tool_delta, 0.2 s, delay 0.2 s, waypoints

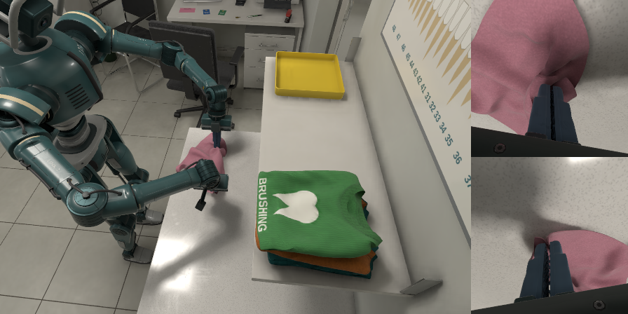R -78 848 530, 2 94 34, -100 -1 7, 4. L -75 852 738, -3 94 -33, 100 1 -8, 1. Base. Camera 1813, 0 78 62, 100 0 0

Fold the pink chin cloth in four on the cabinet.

R543502500500500500496 L468494532502500505499 B500500500
